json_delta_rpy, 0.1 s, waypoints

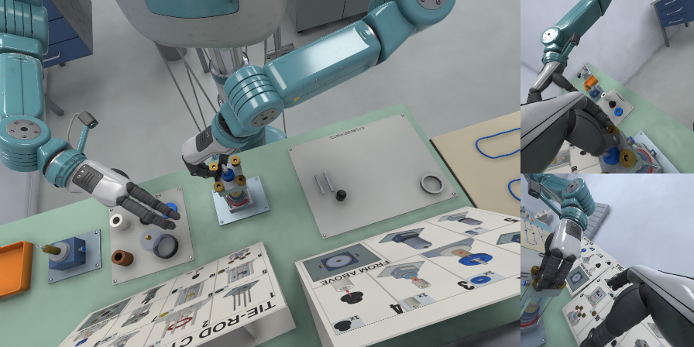R 524 -1 203, 4 47 -88, 44 78 44, 96, tips 15 -12 123, 21 106 124, 4 106 125. L 419 74 162, 0 0 -100, -33 94 0, 7, tips 17 -34 124, 18 -61 125, 4 -50 123. Base. Camera 658 256 669, -42 -15 -90, -14 99 -10

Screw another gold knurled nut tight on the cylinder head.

{"right": {"position": {"x": 0.3, "y": -0.3, "z": -0.1}, "thumb": {"thumb_x": -0.1, "thumb_y": 0.1, "thumb_z": 0.0}, "index": {"index_x": 0.0, "index_y": -0.1, "index_z": 0.0}, "middle": {"middle_x": 0.0, "middle_y": -0.1, "middle_z": 0.0}}, "left": {"position": {"x": -1.6, "y": -1.2, "z": 0.8}, "rotation": {"roll": -0.1, "pitch": -0.1, "yaw": 0.6}, "grip": 0.11, "thumb": {"thumb_x": 0.4, "thumb_y": 2.6, "thumb_z": 0.2}, "index": {"index_x": 0.1, "index_y": -1.2, "index_z": 0.1}, "middle": {"middle_x": 0.0, "middle_y": -2.1, "middle_z": 0.0}}, "base": {"forward": -0.1, "left": -0.2, "turn_left": 0.0}}
